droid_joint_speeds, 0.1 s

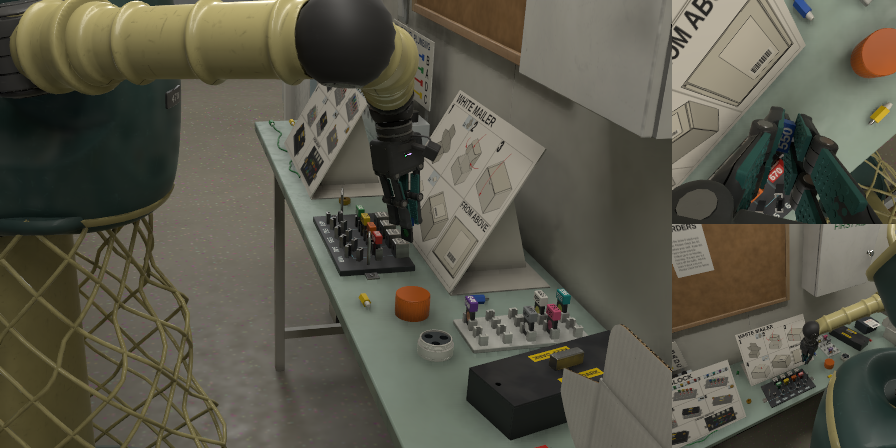R joints 99 21 69 118 79 71 139, 598 82 970, 17 1 -99, -64 -76 -12, 12. Torso joints 745. Camera 741 -1324 1532, -17 91 -38, 98 20 2

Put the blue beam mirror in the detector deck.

[0.01, -0.34, 0.06, 0.11, 0.01, 0.04, 0.09, 1.00, 0.000]
